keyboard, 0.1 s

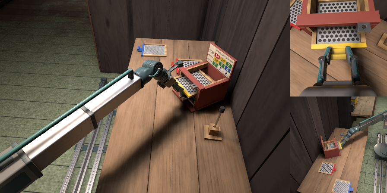R 163 737 813, 59 75 30, 45 0 -89, 39. Base. Camera 868, 0 70 71, 100 1 0

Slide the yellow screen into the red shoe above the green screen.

> d9 w4 x9
